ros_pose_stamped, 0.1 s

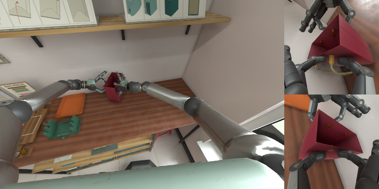R 717 146 171, 61 63 -48, 72 -19 67, 26, tips 0 -23 129, 23 102 129, 0 21 131, -23 102 129. L 738 241 172, 33 -87 -38, -57 13 -81, 26, tips 0 23 129, 23 -103 129, 0 -21 130, -23 -103 129. Base. Camera 134 -5 722, 65 -6 -76, -9 -100 0
right_pose: {position: {x: 0.7166, y: 0.1464, z: 0.1707}, orientation: {x: 0.577, y: 0.638, z: 0.510, w: 0.016}}
right_gripper: {position: 0.0258}
right_thumb: {thumb_x: 0.0000, thumb_y: -0.0225, thumb_z: 0.1288}
right_index: {index_x: 0.0230, index_y: 0.1021, index_z: 0.1293}
right_middle: {middle_x: 0.0000, middle_y: 0.0210, middle_z: 0.1305}
right_ring: {ring_x: -0.0230, ring_y: 0.1021, ring_z: 0.1293}
left_pose: {position: {x: 0.7383, y: 0.2407, z: 0.1716}, orientation: {x: 0.352, y: -0.751, z: 0.557, w: 0.040}}
left_gripper: {position: 0.0263}
left_thumb: {thumb_x: 0.0000, thumb_y: 0.0229, thumb_z: 0.1293}
left_index: {index_x: 0.0230, index_y: -0.1025, index_z: 0.1289}
left_middle: {middle_x: 0.0000, middle_y: -0.0211, middle_z: 0.1304}
left_ring: {ring_x: -0.0230, ring_y: -0.1031, ring_z: 0.1285}
base: {forward: 0.0000, left: 0.0000, turn_left: 0.000}

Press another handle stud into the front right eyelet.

right_pose: {position: {x: 0.7154, y: 0.1478, z: 0.1736}, orientation: {x: 0.574, y: 0.639, z: 0.512, w: 0.013}}
right_gripper: {position: 0.0286}
right_thumb: {thumb_x: 0.0000, thumb_y: -0.0255, thumb_z: 0.1318}
right_middle: {middle_x: 0.0000, middle_y: 0.0216, middle_z: 0.1311}
left_pose: {position: {x: 0.7360, y: 0.2343, z: 0.1731}, orientation: {x: 0.355, y: -0.749, z: 0.558, w: 0.039}}
left_gripper: {position: 0.0277}
left_thumb: {thumb_x: 0.0000, thumb_y: 0.0245, thumb_z: 0.1314}
left_index: {index_x: 0.0230, index_y: -0.1027, index_z: 0.1287}
left_middle: {middle_x: 0.0000, middle_y: -0.0211, middle_z: 0.1305}
left_ring: {ring_x: -0.0230, ring_y: -0.1036, ring_z: 0.1289}
